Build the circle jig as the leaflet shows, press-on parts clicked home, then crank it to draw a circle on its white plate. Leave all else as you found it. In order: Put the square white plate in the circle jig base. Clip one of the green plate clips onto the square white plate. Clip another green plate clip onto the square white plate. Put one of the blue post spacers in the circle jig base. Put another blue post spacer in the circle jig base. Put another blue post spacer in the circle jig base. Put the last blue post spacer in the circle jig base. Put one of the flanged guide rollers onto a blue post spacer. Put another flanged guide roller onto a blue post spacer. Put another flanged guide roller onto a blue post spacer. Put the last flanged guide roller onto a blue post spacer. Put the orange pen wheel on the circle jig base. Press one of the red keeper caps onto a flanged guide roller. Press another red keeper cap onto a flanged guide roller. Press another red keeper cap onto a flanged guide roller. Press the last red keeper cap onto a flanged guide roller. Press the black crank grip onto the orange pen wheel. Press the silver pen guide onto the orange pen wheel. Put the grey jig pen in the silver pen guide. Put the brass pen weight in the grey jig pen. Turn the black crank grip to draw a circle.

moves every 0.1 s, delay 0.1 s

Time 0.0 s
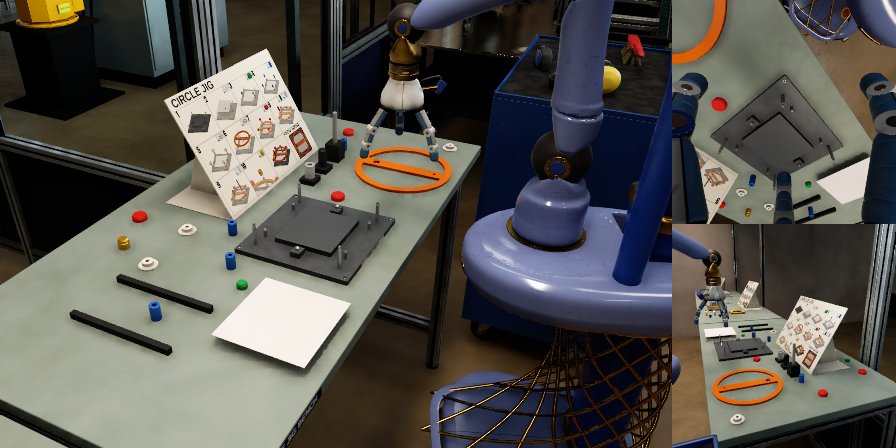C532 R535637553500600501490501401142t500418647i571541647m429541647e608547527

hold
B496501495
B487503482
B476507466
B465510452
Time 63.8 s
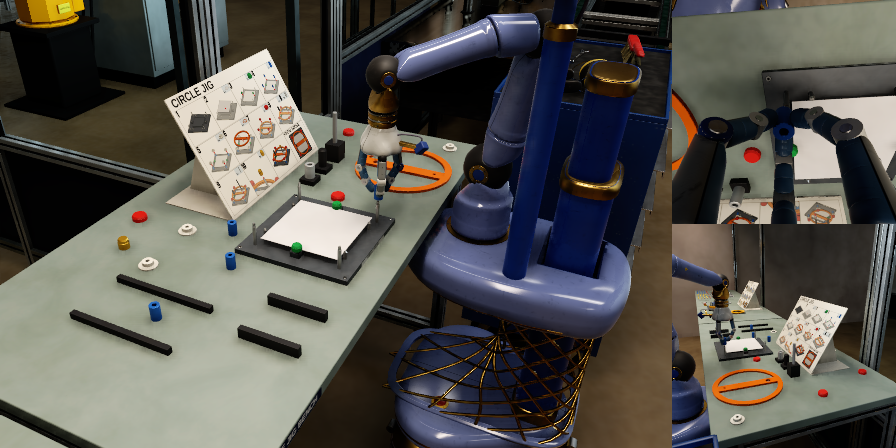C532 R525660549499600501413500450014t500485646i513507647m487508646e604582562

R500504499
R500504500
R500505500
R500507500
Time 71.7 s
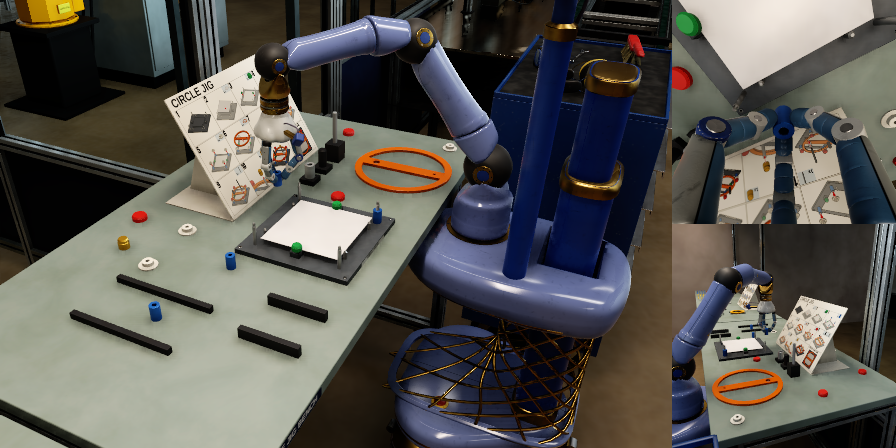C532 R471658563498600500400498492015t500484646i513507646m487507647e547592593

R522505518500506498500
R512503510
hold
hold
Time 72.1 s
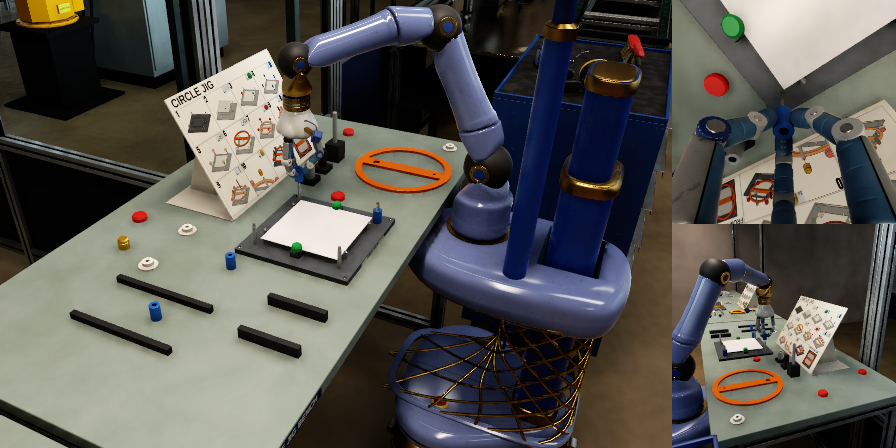C532 R481660570499600500400499500015t500484646i513507646m487507647e558587594

hold
R500502500
R500503500
R500503500
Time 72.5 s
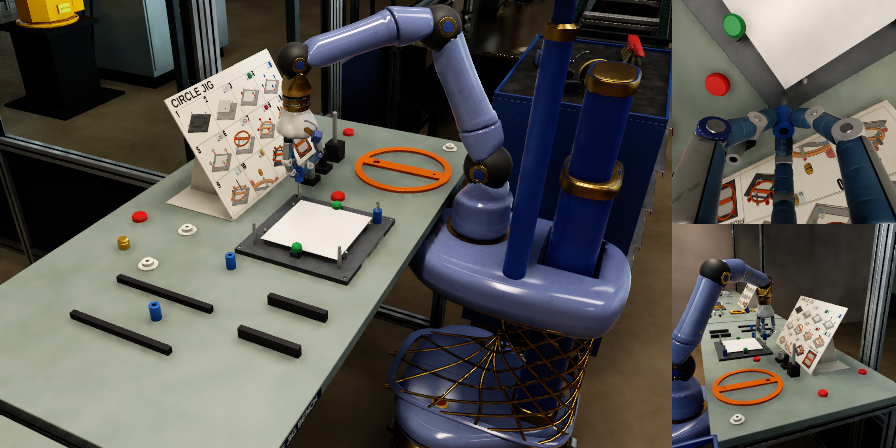C532 R481660570500600500400500500015t500484646i513507646m487507647e558587594

R500504500
R500506500
R500507500
R500509500
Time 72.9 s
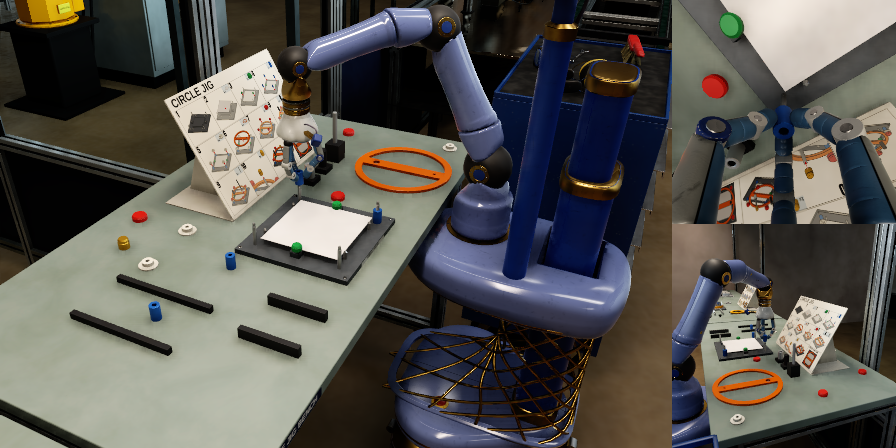C532 R480662570500600500400500500015t500484646i513507646m487507647e557587594

R500511500
R500513500
R500515500
R500518500
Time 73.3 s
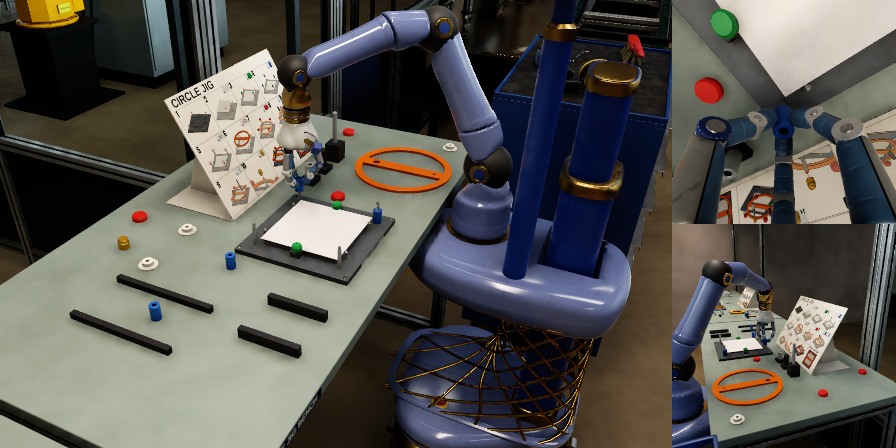C532 R480667570500600500400500500015t500484646i513507646m487507647e556588595

R500518500e496503505
R500512500e497502505
R500505500e499501502
Re501500500
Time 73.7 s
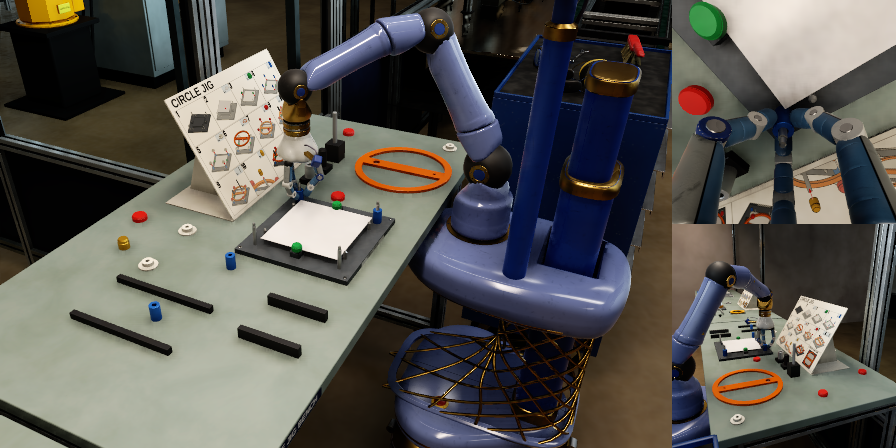C532 R480674570500600500400500500015t500484646i513507646m487507647e554589597

hold
hold
Rt500506498i492496496m508495496
Rt500502500i497499499m503498499
Rt500499500i501500500m499500500
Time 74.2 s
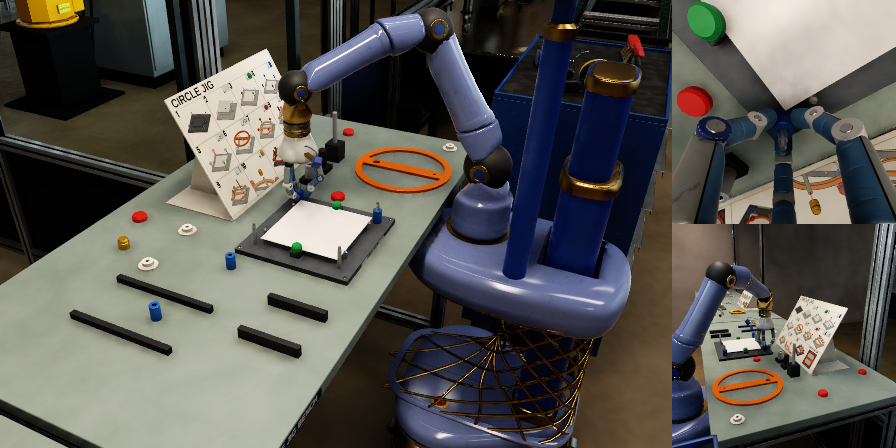C532 R480675570500600500400500500015t500484646i513507646m487507647e554589596

Ri501501500m499501500
Rt500498499i501501499m498501499
Rt500498500i502501500m498501500
Rt500498500i502501500m498501500
Rt500499500i502501500
R500498500i502502500m498501500
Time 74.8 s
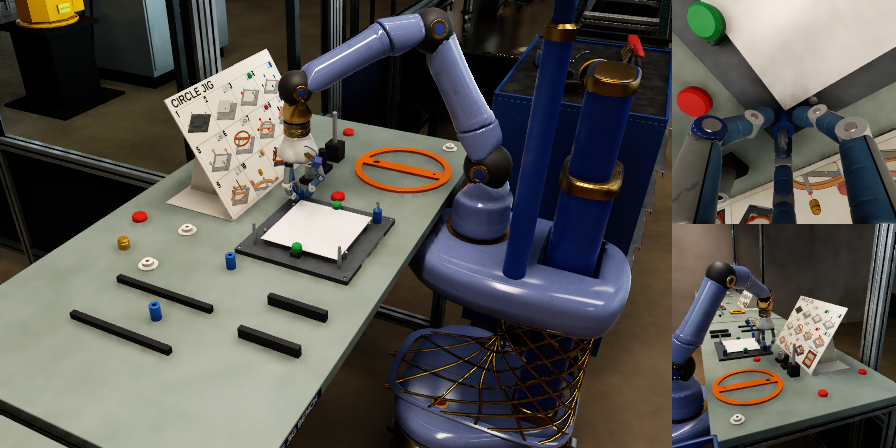C532 R480675570500600500400500500022t500481646i516509647m484509647e554589596

R500484500m499501500
R500470500m499501500
R500466500t500499501
R500471501
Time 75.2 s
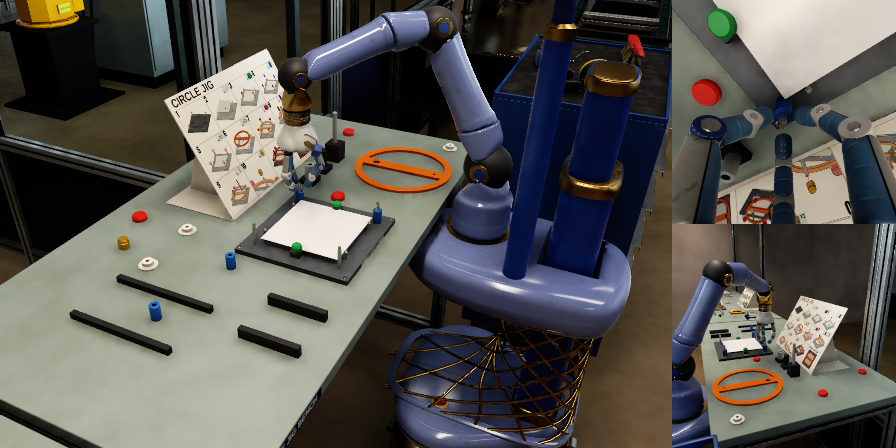C532 R480666570499600500400499500024t500480646i518510646m482510647e556588595

R500483501500500500500
R500494500
R500499500
hold
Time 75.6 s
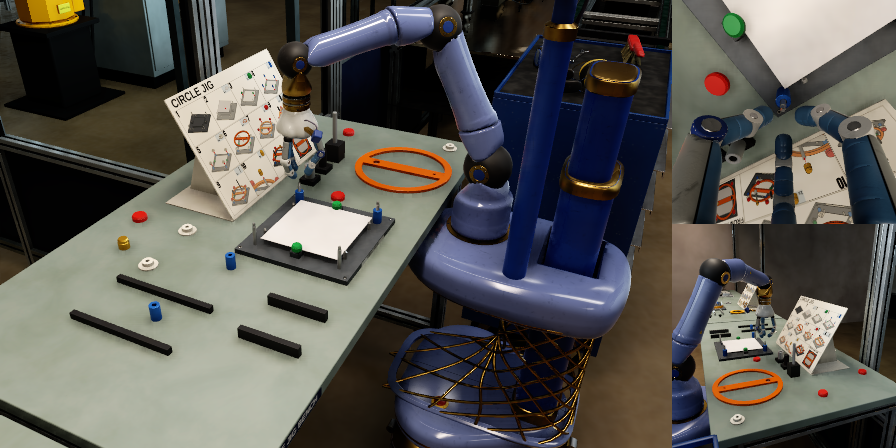C532 R480660570499600500400499500025t500479647i518510646m482510647e558587594

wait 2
B500501500
B500507500
B500515500
B500522500
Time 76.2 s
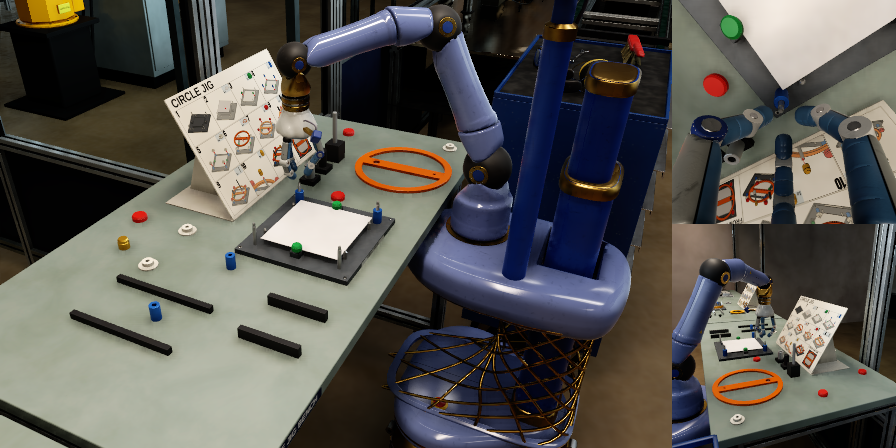C532 R480660569499600500400499500025t500479647i518510646m482510647e557587593

B500528500
B500534501
B500540501
B500545500
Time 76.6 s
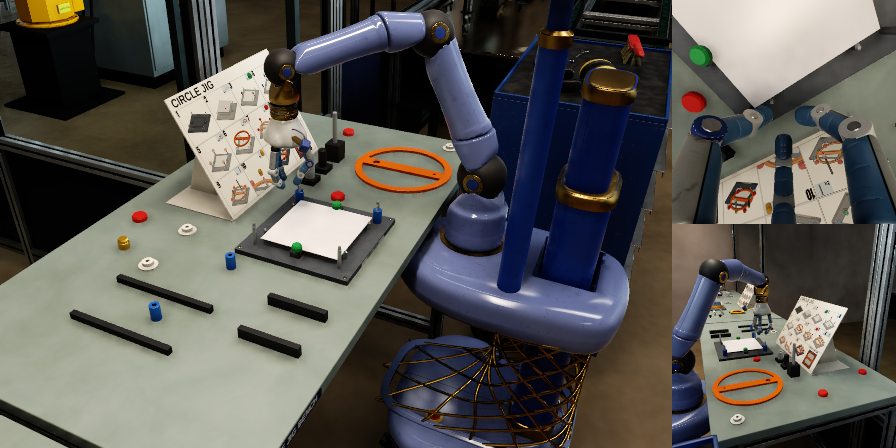C532 R474660556499600500400499500025t500479647i518510646m482510647e552587582

B500548500
B500550501
B500551501
B500551500
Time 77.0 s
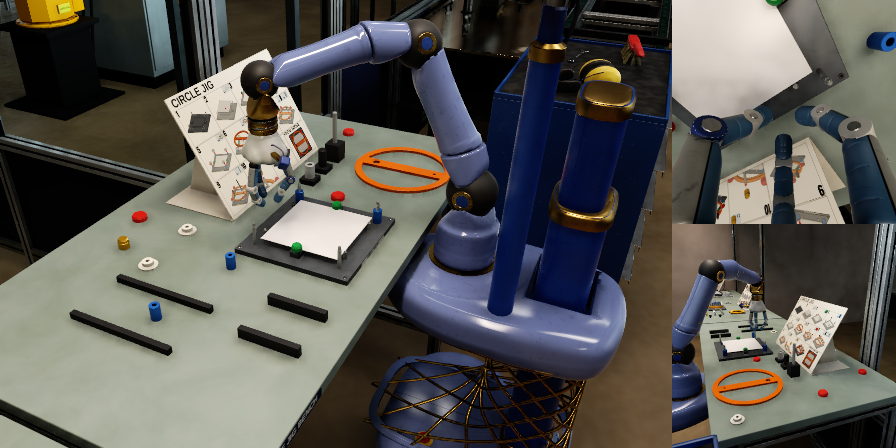C532 R464660537499600500400499500025t500479647i518510646m482510647e543587563

B500549500
B500546500
B500542501
B500538501
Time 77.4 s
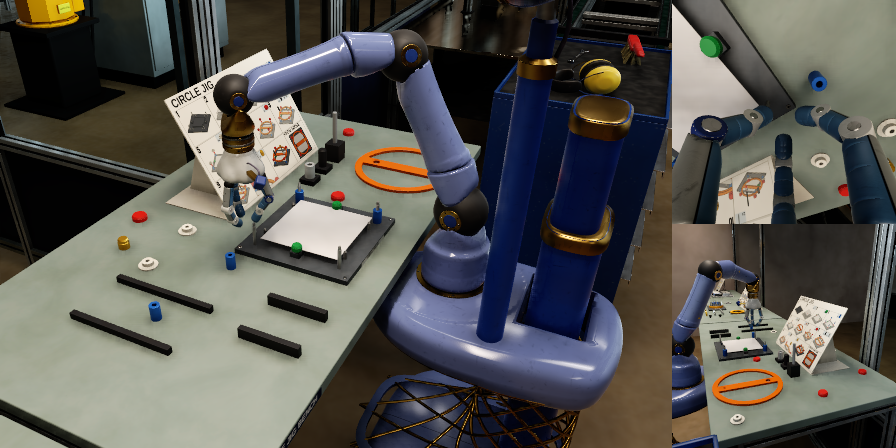C532 R455660518499600500400499500025t500479647i518510646m482510647e533587544

B500532500
B500525500
B500518500
B500510500
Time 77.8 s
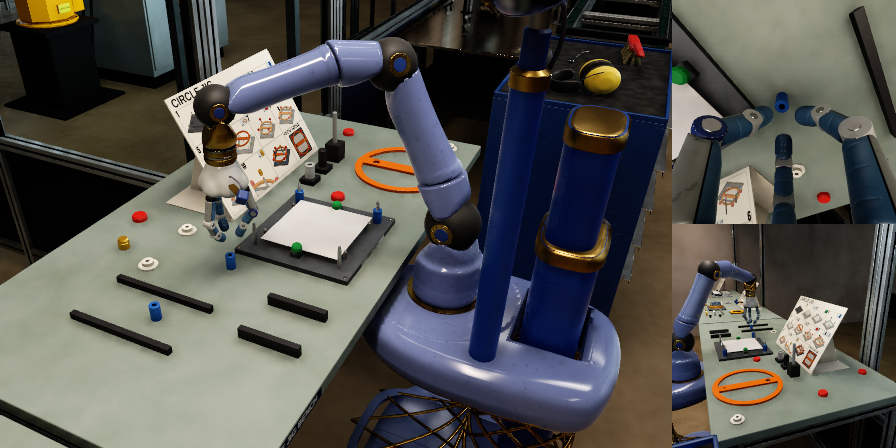C532 R449660506499600500400499500025t500479647i518510646m482510647e527587531

hold
hold
hold
hold
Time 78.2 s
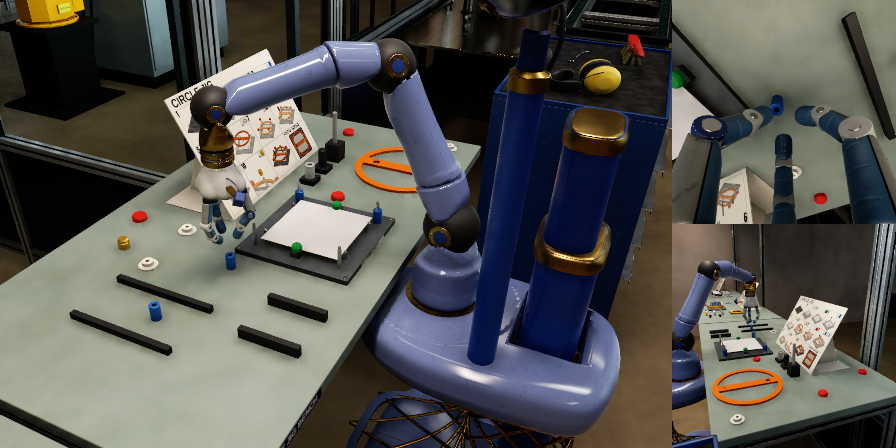C532 R448660505499600500400499500025t500479647i518510646m482510647e526587529

R500508506500501500500t500497500i503502500m497502500
R500517511500503500500
R500518512500503500500
R500515510500503500500
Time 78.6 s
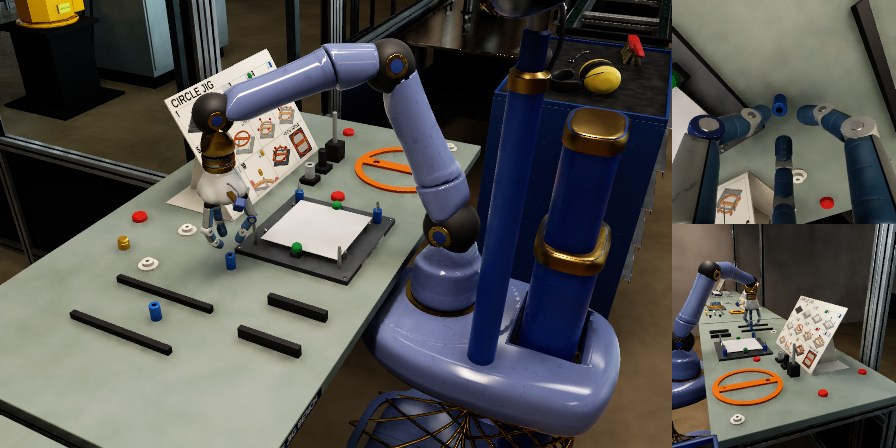C532 R448665508500600500400500503030t500477647i520512646m480511647e525587529

R500509506
hold
hold
hold
R501510500
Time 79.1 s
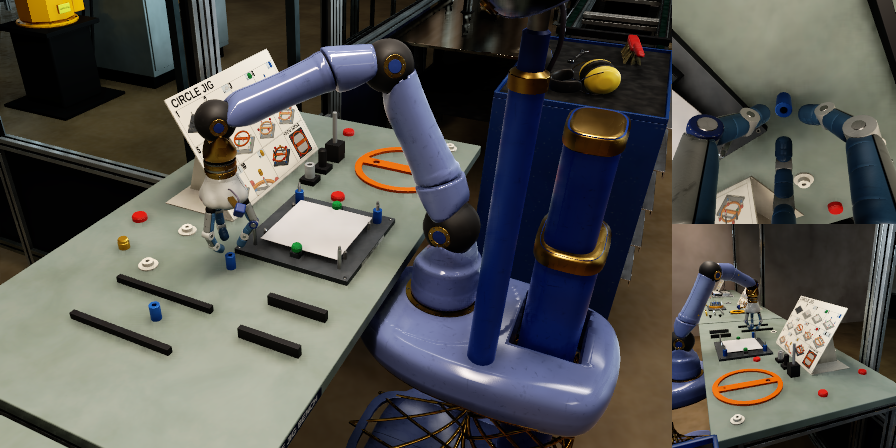C532 R448668510500600500400500505032t500476647i521512647m479512647e525588531

R501521500
R500522500
R500518500
R500510500
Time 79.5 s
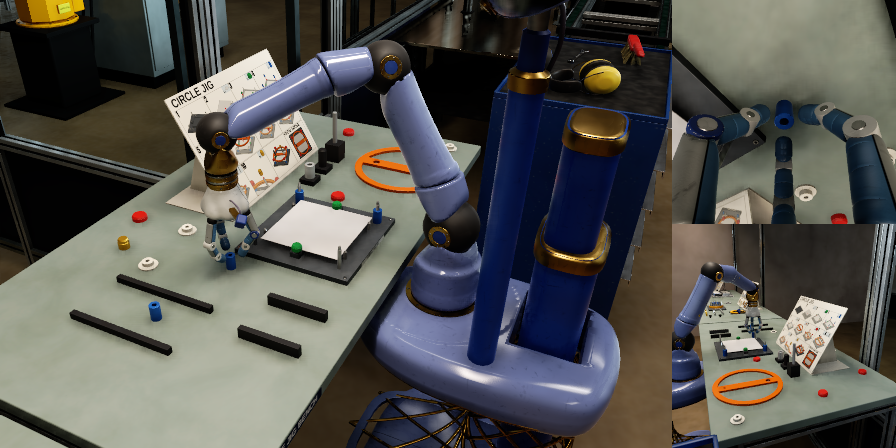C532 R449675510500600500400500505032t500476647i521512647m479512647e523589531

hold
hold
Rt500504500i498498500m503499500
Rt500506500i496497500m505497500
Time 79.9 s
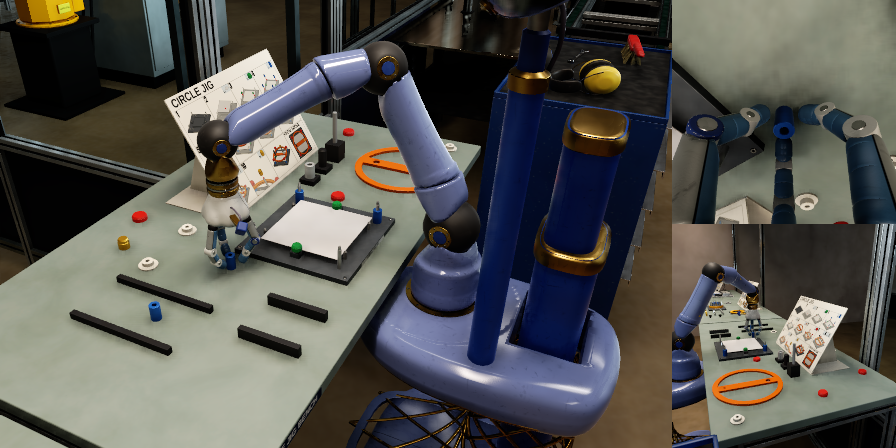C532 R449678510500600500400500505032t500476647i521512647m479512647e523589532

Rt500506500
Rt500506500i496498500m505497500
Rt500506500i496498500m505497500
Rt500506500i496498500m505497500
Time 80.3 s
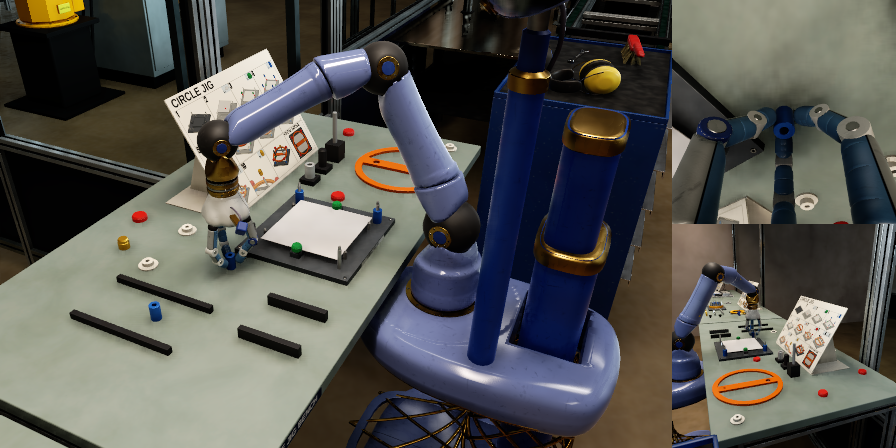C532 R449678510500600500400500505019t500484647i517509647m484509647e523589532

Rt500502500i495497500m503498500
Rt500503498i497498498m504498498
Rt500507496i493496496m508495495
Rt500509495i490494494m511494493
Rt500507497i492496496m509495495
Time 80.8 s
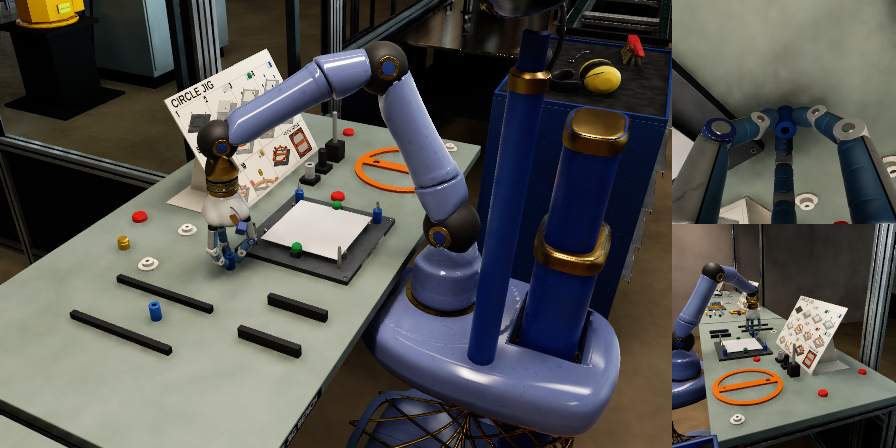C532 R449677510500600500400500505016t500486647i515509647m486508647e523589532

Rm508495496
hold
hold
R500492500500503500500
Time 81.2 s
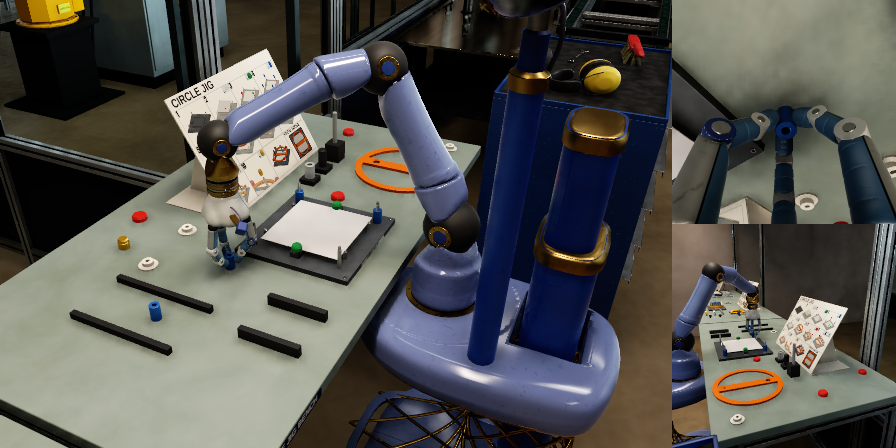C532 R449678510500600500400500505015t500486647i515509647m486508647e523589532

R501483500500506500500
R502476502500509500500
R503472506500512500500
R508472514500513500500
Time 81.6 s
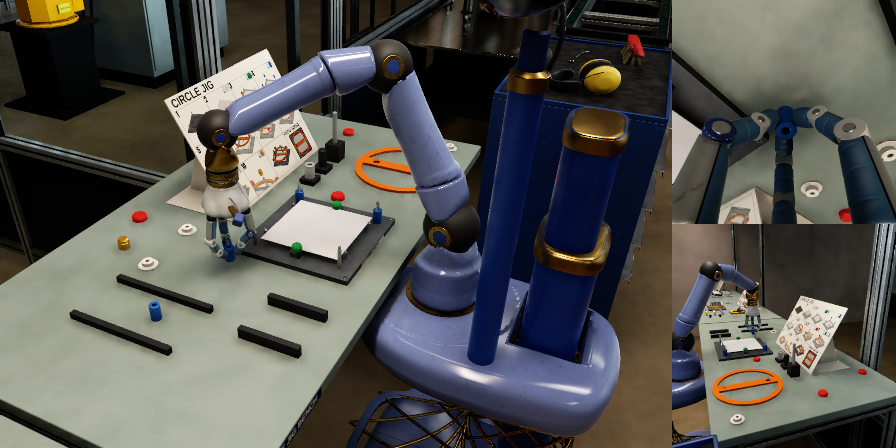C532 R449671510499600500401499513015t500486647i515509647m486508647e525588530

R514474522500514500500t500508496i491494495m510494495
R517483526500514499500i490494495
R516492526500513499500t500509496i489493494m511493494
R514497523500511500500
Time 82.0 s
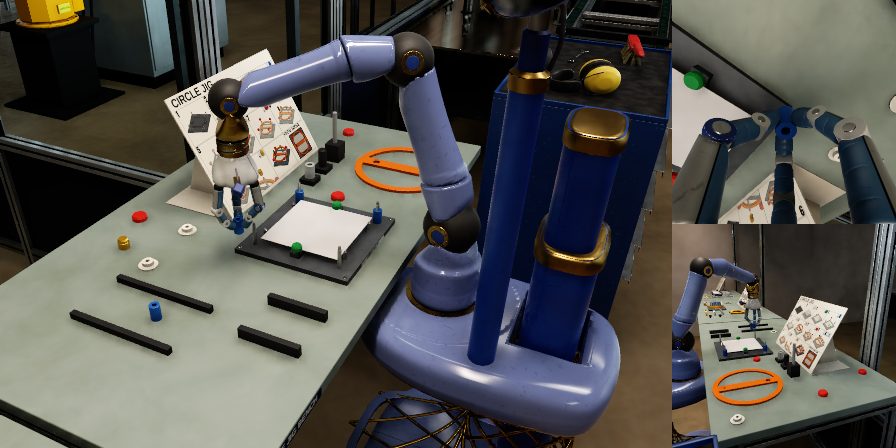C532 R454661519499600500406499534015t500487647i514508646m486508647e534584527

R512499518500508500500
R506500510
R501500503501501499500
Rt500508497i491494496m510494495
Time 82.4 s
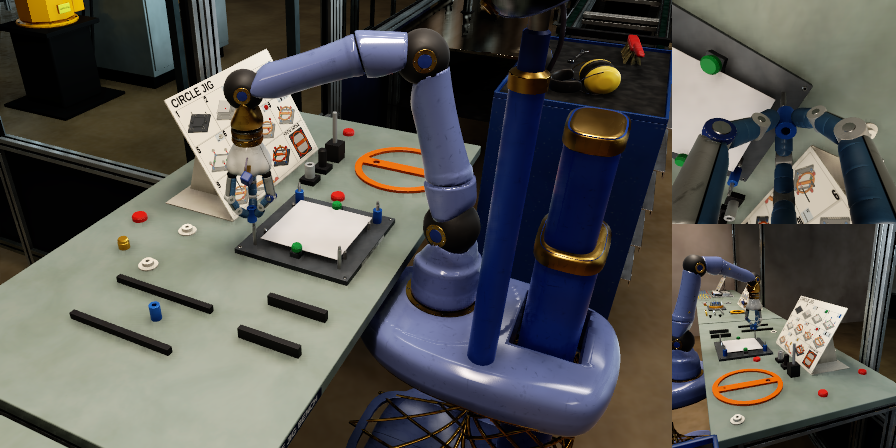C532 R459660526499600500410499545014t500487647i514508646m486508647e540582525

Rt500506497i493495496m508495496
hold
hold
hold
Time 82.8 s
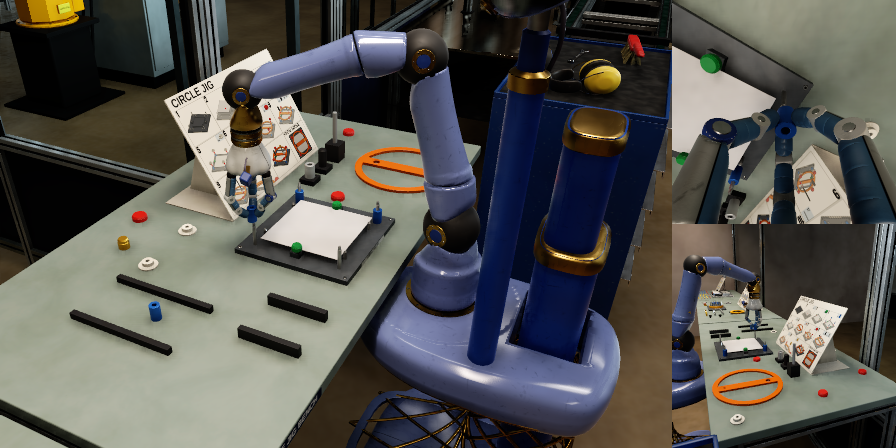C532 R459660526500600501411499545015t500486647i515508646m486508647e539582525

hold
hold
R501502500
R502503500
R502504500
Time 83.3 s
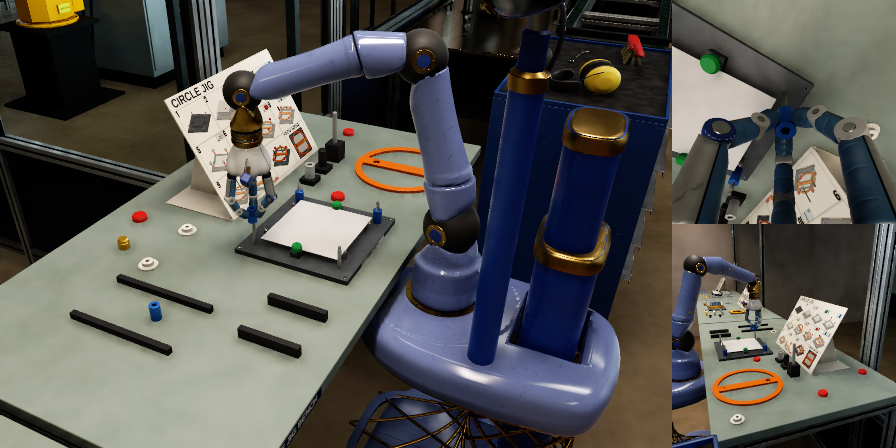C532 R459661526500600501411499545015t500486647i515508646m486508647e539582525

R501504500
R500505500
R500507500
R500509500
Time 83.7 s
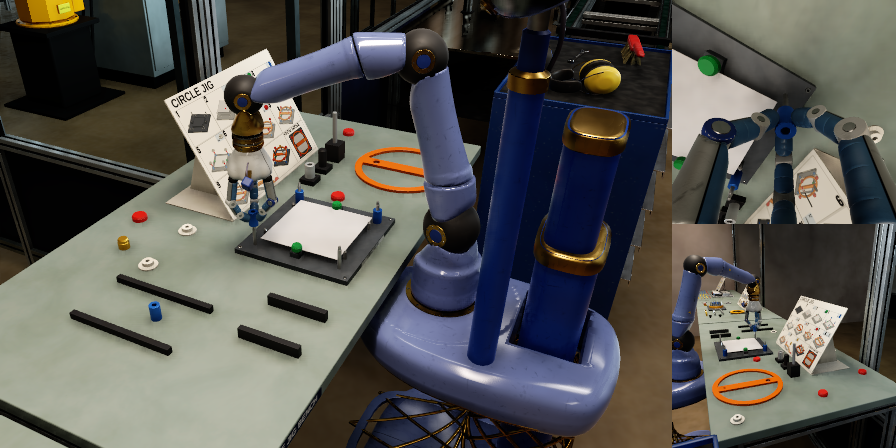C532 R460662526500600501411499545015t500486647i515508646m486508647e539582525

R500511500
R500513500
R500516500
R500518500
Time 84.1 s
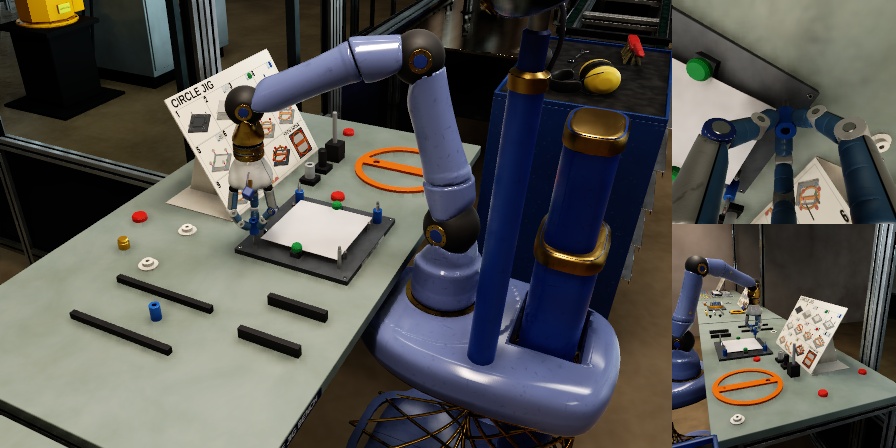C532 R460668526500600501411499545015t500486647i515508646m486508647e538582526

R500517500
R500511500
R501506500t500508497i492495496m509495495
hold
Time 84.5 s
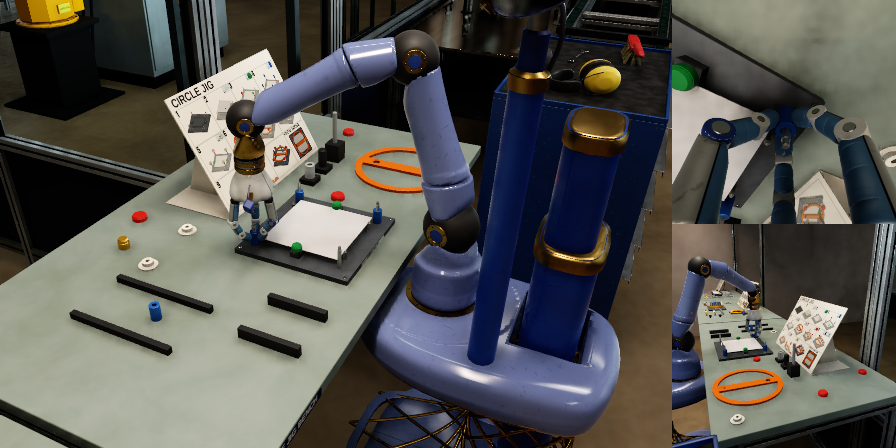C532 R460675526500600501411500545015t500486647i515508646m486508647e536583528

hold
Rt500506497i493496496m507495496
Rt500502499i498499499m503498499
Rt500499500i501500500m499500500
Rt500498500i501500500m499501500
Rt500498500i502501500m498501500
Rt500497500i502501500m498501500
Rt500496500i503502500m497502500
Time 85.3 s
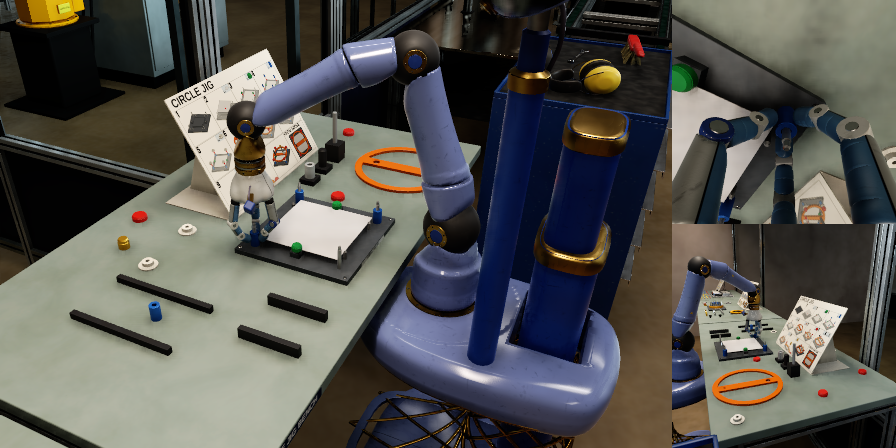C532 R460675526500600501411499545019t500484647i517509646m485509647e536583528

Rt500496500i502501500m498501500
Ri501500500
Ri499500500
R500497500t500497500i501501500m498501500
R499484499t500496500i502501500m497502500
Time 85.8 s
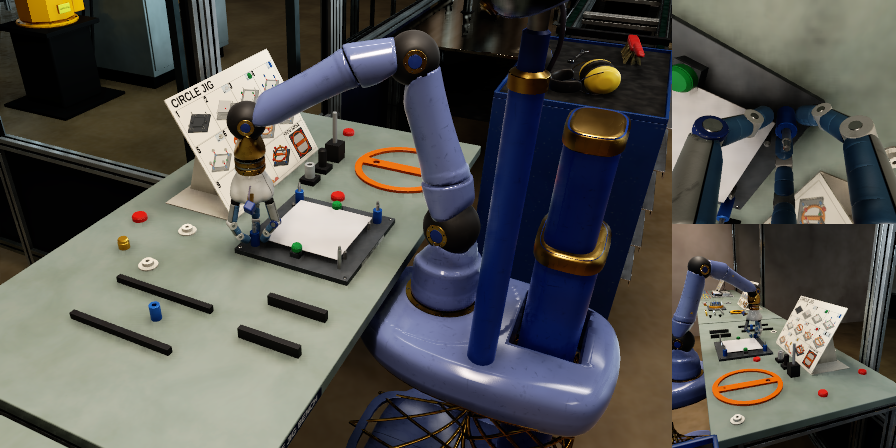C532 R460675526500600501411499545025t500480647i519510646m483510647e536583528

R497472496e506498498
R490475485i502501500
R480485472
R474495463
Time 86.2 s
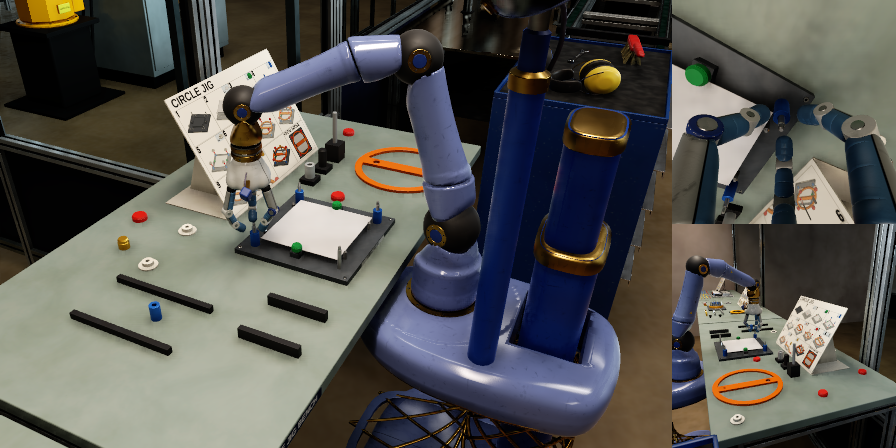C532 R458666523499600501411499545031t500476647i520511646m480512647e537583527

R473501461
R473503461
R473503460
R473503460499501501500
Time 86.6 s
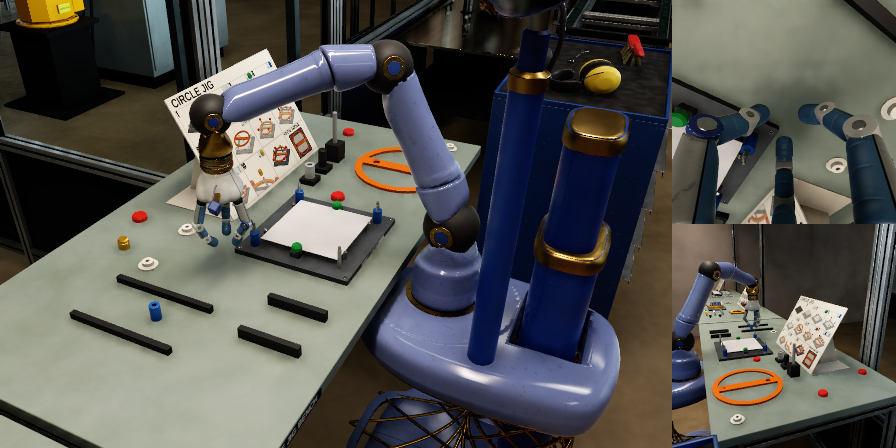C532 R446665507500600501411500545032t500476647i521512646m480512647e523588528

R473504461
R472503461
R472503461
R474503463
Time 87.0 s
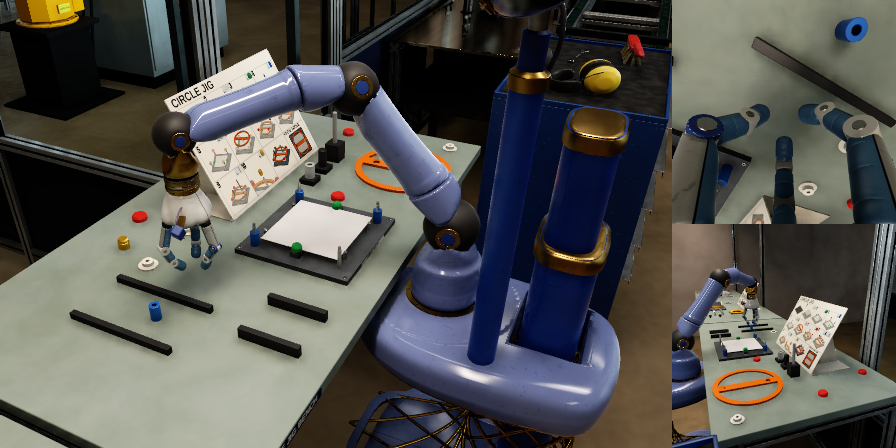C532 R433666489500600500411500546032t500476647i521512646m480512647e507597522

R476503465
R479503470
R483502475
R490501486500501501500
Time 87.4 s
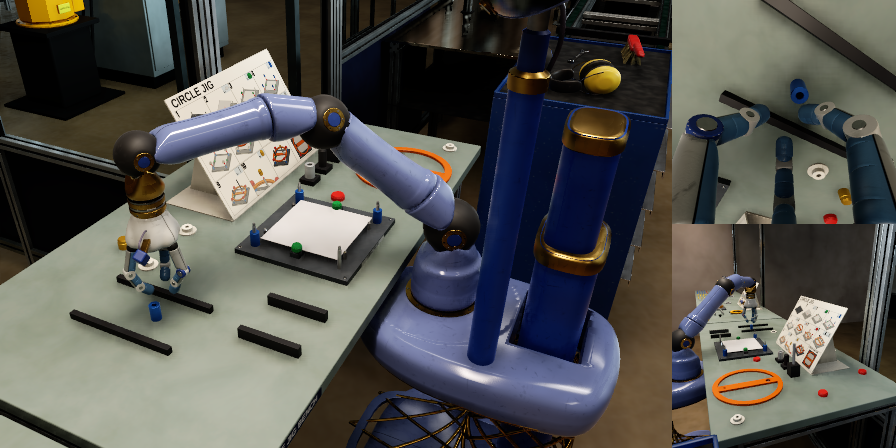C532 R423668474500600500411500546032t500476647i521512646m480512647e495609511

hold
hold
hold
R499510501e498502506
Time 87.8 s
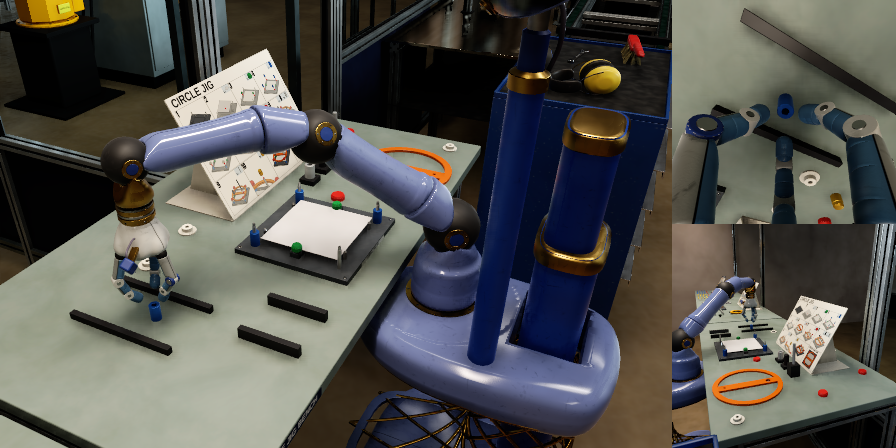C532 R420668470500600500412500547032t500476647i521512646m480512647e493612507

R499520501
R499522501
R500518500
R500510501
